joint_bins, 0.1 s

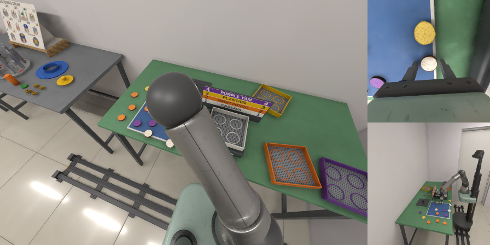R joints -69 43 -36 106 36 43 13, 415 337 29, 0 0 -100, 1 -100 0, 57. Torso joints 507. Base. Camera -1 175 687, 53 20 -83, 36 -93 0

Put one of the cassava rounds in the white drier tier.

128 128 128 128 128 128 128 98 128 128 128 128
